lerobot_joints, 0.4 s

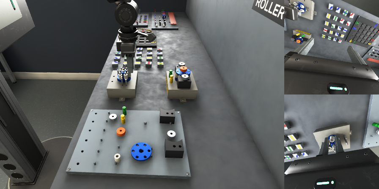R joints 103 -4 -116 79 -66 17 -2, 544 -7 85, 0 0 -100, -8 -100 0, 20. L joints 132 15 -131 76 -74 46 143, 591 229 331, 0 0 -100, 0 100 0, 110. Torso joints 759. Base. Camera 573 -646 449, 2 79 -62, 100 -3 -2
{"right_j1.pos": 102.8, "right_j2.pos": -3.7, "right_j3.pos": -116.2, "right_j4.pos": 79.4, "right_j5.pos": -65.6, "right_j6.pos": 17.2, "right_j7.pos": -1.6, "right_grip.pos": 18, "left_j1.pos": 132.4, "left_j2.pos": 14.8, "left_j3.pos": -130.7, "left_j4.pos": 76.4, "left_j5.pos": -74.4, "left_j6.pos": 45.8, "left_j7.pos": 142.9, "left_grip.pos": 100, "t1.pos": 758.5, "forward.pos": 0.0, "left.pos": 0.0, "turn_left.pos": 0.0}

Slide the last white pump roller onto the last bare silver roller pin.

{"right_j1.pos": 108.7, "right_j2.pos": 4.7, "right_j3.pos": -113.8, "right_j4.pos": 89.3, "right_j5.pos": -68.0, "right_j6.pos": 18.7, "right_j7.pos": -1.3, "right_grip.pos": 23, "left_j1.pos": 132.3, "left_j2.pos": 14.5, "left_j3.pos": -130.8, "left_j4.pos": 76.1, "left_j5.pos": -74.4, "left_j6.pos": 45.9, "left_j7.pos": 143.0, "left_grip.pos": 100, "t1.pos": 758.8, "forward.pos": 0.1, "left.pos": 0.0, "turn_left.pos": 0.0}
